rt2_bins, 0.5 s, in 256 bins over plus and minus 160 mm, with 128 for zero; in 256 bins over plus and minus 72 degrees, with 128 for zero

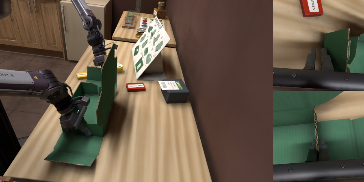R 481 -118 23, 50 2 -87, 2 -100 -1, 2. L 477 226 58, 43 -38 -82, 2 -90 43, 12. Base. Camera 664 -585 608, -3 80 -60, 99 11 11

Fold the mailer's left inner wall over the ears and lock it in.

0 128 128 128 128 128 128 255 128 102 150 122 128 128 129 128 128 128
